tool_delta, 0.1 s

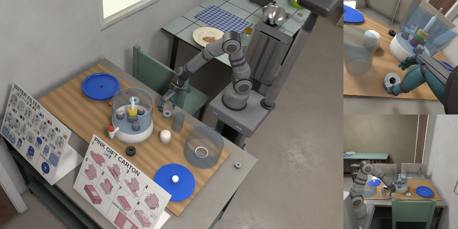R 120 1254 1131, 13 96 -24, -89 0 -45, 61, tips 13 3 105, 20 76 106, 6 77 106. Base. Camera 1317, 9 75 66, 99 -11 0

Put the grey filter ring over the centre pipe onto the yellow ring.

R498500507500499500501t500500500i500500500m500500500 B500500500
